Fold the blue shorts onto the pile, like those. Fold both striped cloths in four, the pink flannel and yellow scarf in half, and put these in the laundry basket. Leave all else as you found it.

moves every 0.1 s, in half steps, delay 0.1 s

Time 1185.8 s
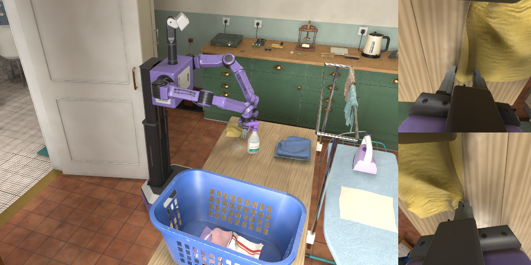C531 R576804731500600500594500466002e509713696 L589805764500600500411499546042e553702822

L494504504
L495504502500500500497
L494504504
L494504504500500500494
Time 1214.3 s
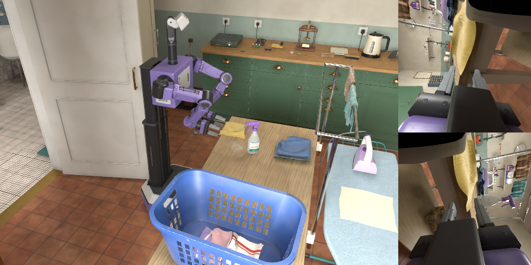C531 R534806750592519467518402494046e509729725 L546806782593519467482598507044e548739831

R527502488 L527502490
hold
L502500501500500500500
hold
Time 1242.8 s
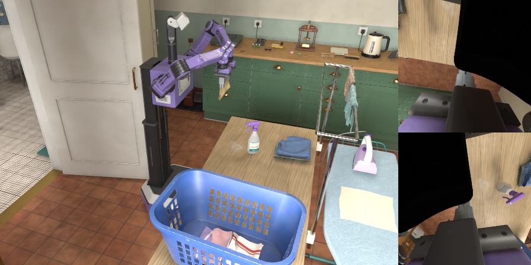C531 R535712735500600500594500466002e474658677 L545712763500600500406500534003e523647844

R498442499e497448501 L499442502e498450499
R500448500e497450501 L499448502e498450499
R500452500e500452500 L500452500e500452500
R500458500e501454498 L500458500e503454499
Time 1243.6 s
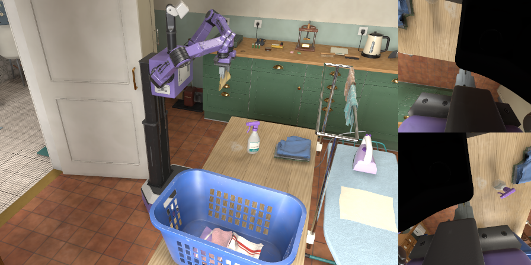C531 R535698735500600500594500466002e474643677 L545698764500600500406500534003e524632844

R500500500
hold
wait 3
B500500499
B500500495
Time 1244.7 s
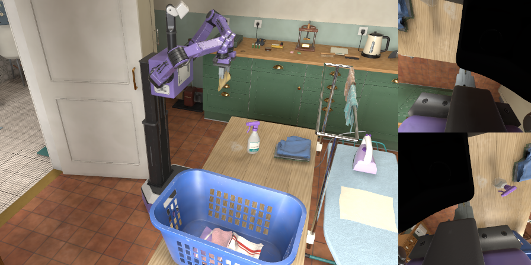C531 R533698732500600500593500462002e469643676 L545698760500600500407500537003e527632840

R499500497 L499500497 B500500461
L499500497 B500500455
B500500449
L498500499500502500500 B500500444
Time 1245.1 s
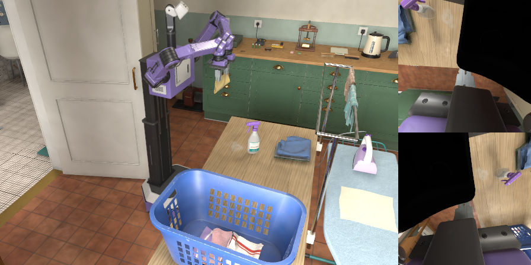C531 R526698721500600500587500451002e454643673 L541698747500600500412500548003e534632828

R498498499 B500500439
B500500434
R498498499 L498498499 B500500430
R498500499 B500500426
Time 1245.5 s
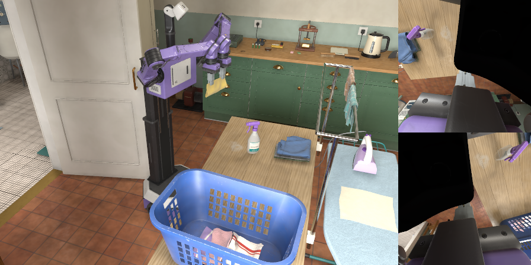C531 R513698707500600500577500436002e433643673 L532698730500600500424500565002e541632810

R498500499500502500500 B500500423
B500500420
B500500419
B500500417
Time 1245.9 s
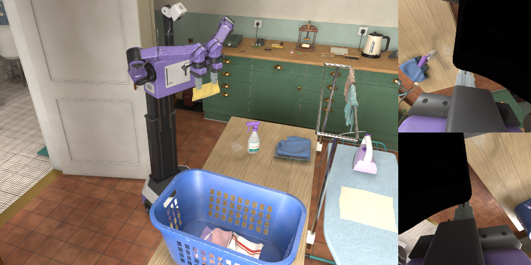C531 R493698693500600500559500419002e407643679 L517698711500600500441500581002e544632786

B500500415
B500500415
B500500415
B500500416
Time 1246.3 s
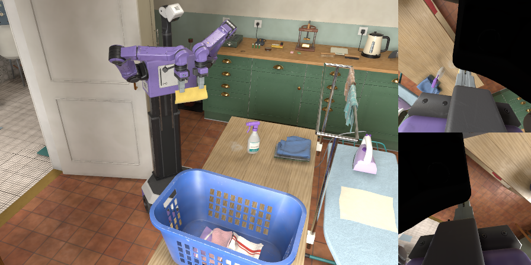C531 R471698684500600500539500408002e388643689 L499698696500600500460500592002e543632767

B500500417
B500500419
B500500421
L500500500 B500500424
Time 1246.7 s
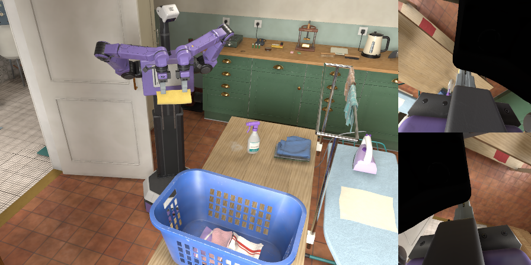C531 R443698681500600500512500401002e361643711 L473698684500600500487500599002e533632738

B500500428
B500500432
B500500437
B500500442
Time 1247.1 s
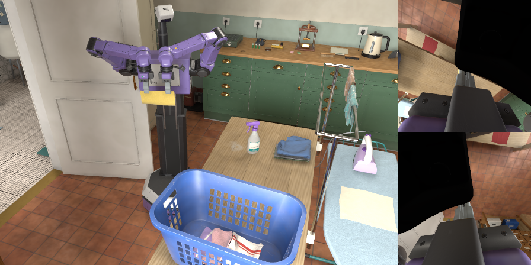C531 R421698683500600500491500400002e348643729 L451698681500600500509500600002e522632720

B500500447
L502500501 B500500452
B500500458
L502500501 B500500465
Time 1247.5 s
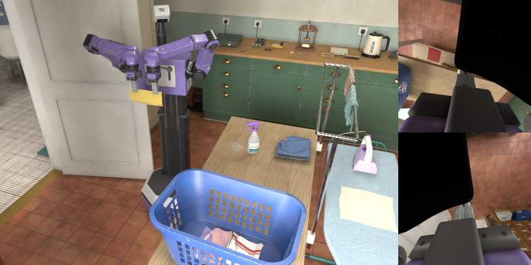C531 R405698688500600500476500403002e341643744 L435698681500600500524500597002e512632710

B500500471
R503500499 B500500478
B500500485
R503500499 L504500500 B500500492
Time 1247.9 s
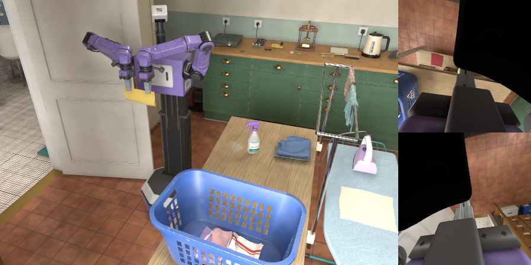C531 R398698692500600500468500405002e339643751 L427698682500600500532500595002e506632705

B501500497
B505500500
B510500501
R499500497500498500500 B516500500
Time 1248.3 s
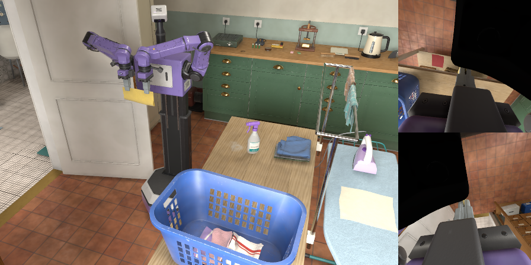C531 R397697691500600500467500406002e338643750 L426698682500600499533501594002e506632703

B521500500
B527500500
B532500500
L499500497 B538500500
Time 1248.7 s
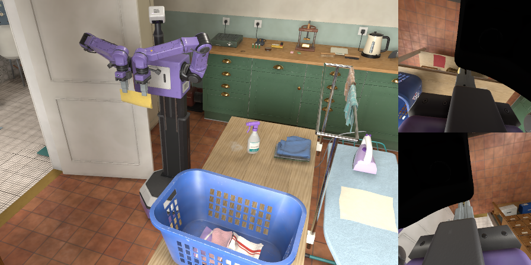C531 R394697682500600500468500405002e334643739 L423698672500600500533500594002e502632692

B542500500
B547500500
B551500499
B555500499
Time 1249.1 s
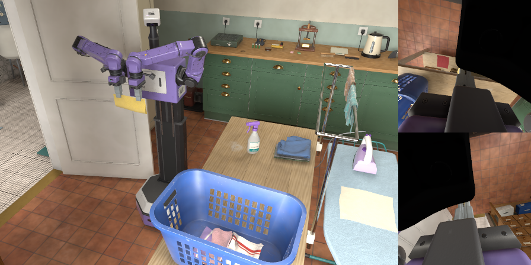C531 R388697664500600500468500405002e328643721 L416698654500600499533500594002e495632673

B558500500
B562500500
B565500500
B568500499
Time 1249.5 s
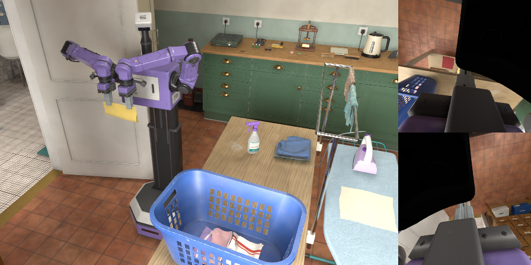C531 R380697643500600500468500405002e321643702 L409698633500600500533500594002e489632655

B570500499
B572500499
B573500500
B574500500
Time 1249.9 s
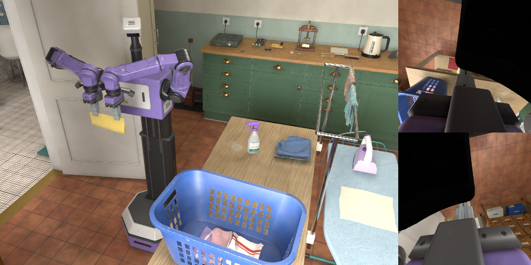C531 R368698610500600500468500405002e308643667 L397698600500600500533500594002e476632619

B574500500
B574500499
B574500499
R500500500 B573500500
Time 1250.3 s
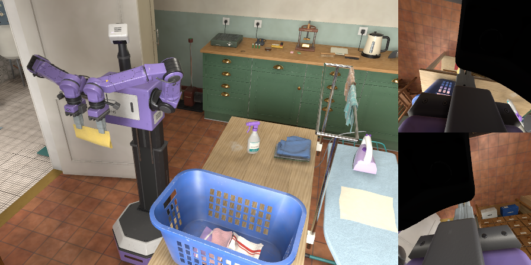C531 R359698584500600500467500405002e300643644 L388698574500600500533500594002e468632596

B572500500
B570500500
B568500499
B565500499
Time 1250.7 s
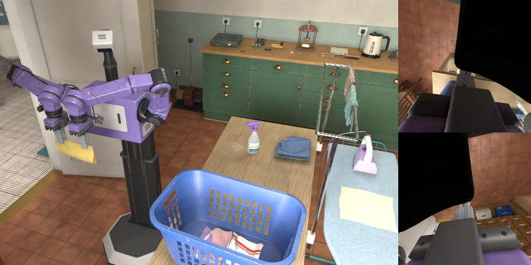C531 R348698554500600500467500405002e290643614 L377698544500600500533500594002e457632566

B563500499
B559500500
B556500500
B552500500
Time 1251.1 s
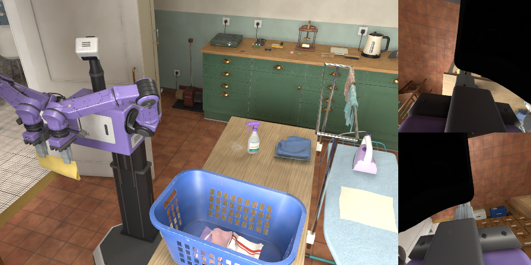C531 R338698525500600500467500406002e278643583 L366698515500600500533500594002e446632535

B547500500
B542500500
B538500500
B534500500
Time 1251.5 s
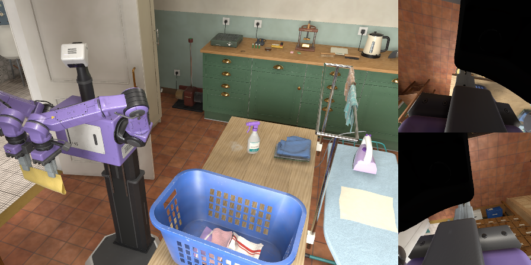C531 R331698506500600500467500406002e272643565 L360698496500600500534500594002e439632517

B528500499
B522500499
B517500500
B512500500
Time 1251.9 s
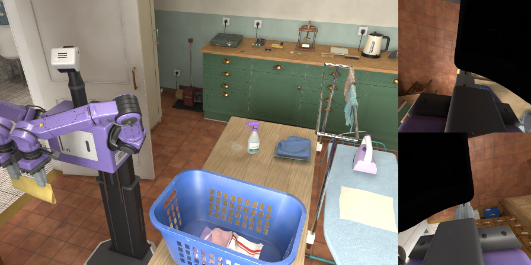C531 R327698495500600500467500406002e268643555 L355698485500600500534500594002e436632507

B506500500
B502500502
B501500507
B502500515
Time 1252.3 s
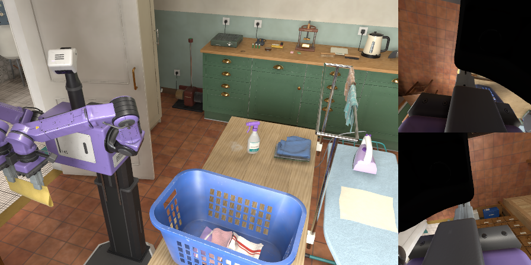C531 R326698493500600500467500405002e268643553 L355698483500600500533500594002e436632506

B503500522
B505500529
B507500535
R503500499 L503500499 B508500542
